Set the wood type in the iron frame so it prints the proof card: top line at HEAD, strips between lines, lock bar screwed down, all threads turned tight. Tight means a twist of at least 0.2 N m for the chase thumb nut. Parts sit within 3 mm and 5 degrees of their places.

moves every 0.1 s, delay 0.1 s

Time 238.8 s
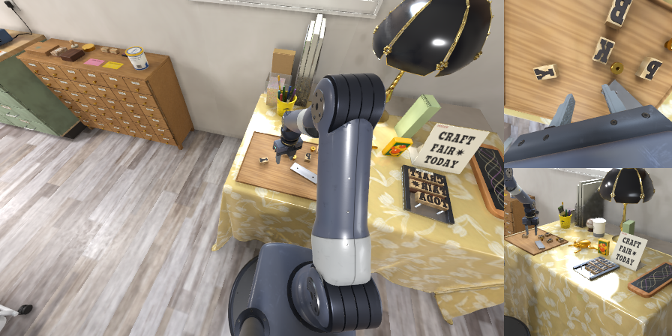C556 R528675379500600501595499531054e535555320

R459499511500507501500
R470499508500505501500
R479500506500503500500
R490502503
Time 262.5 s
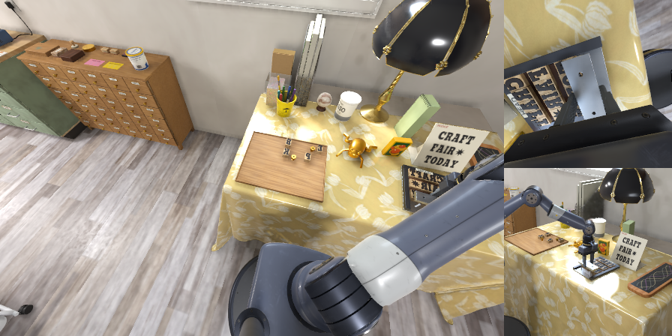C556 R676676328500600500462500408043e613574292

R496501493
R496501492
R496500491
R497499493
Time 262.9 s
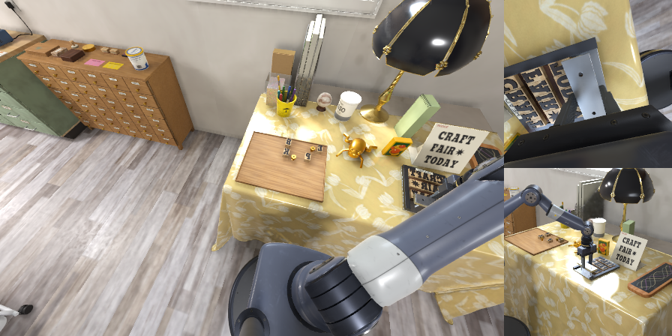C556 R675677325500600500463500407043e613572291

R498499495
hold
hold
hold
R499500499
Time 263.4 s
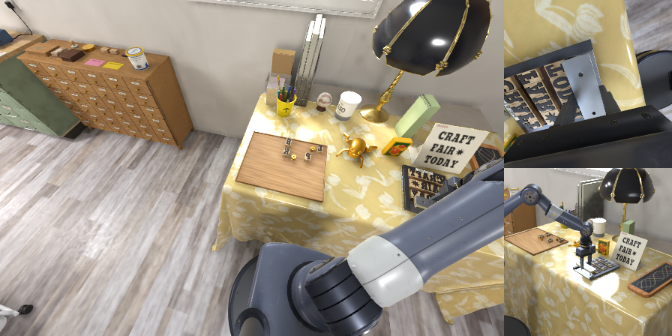C556 R675677324500600500463500407043e613571290

hold
R500501499
R500502499
R499503499
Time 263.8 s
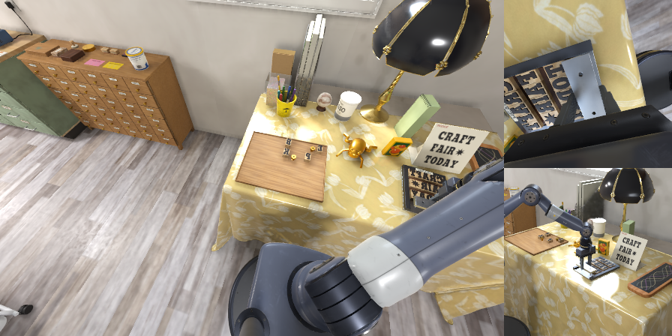C556 R675678323500600500463500407043e613572290

R499502500
R499503500
R499503500
R499502499
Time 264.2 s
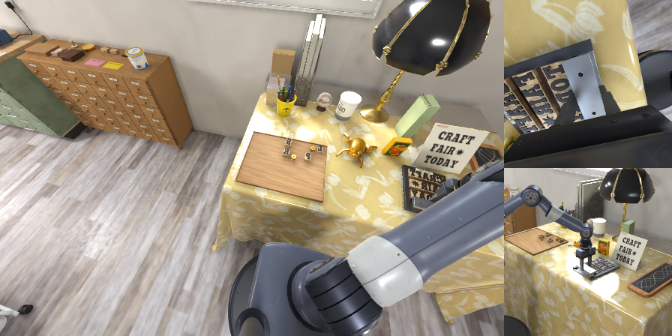C556 R675680323500600500463500407043e614573290

hold
hold
hold
R499499500500500500510
R499499500500500500507
